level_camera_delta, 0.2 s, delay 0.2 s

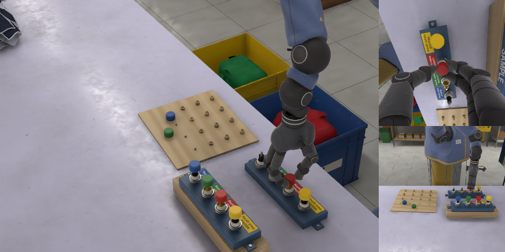R 214 1129 1200, 1 100 0, -96 1 -27, 22, tips 0 -23 177, 15 21 179, -15 21 178. Base. Camera 2124, -3 62 78, 100 4 0

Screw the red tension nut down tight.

R501500499500516500483t500511496i500491497m500493498 B500500500
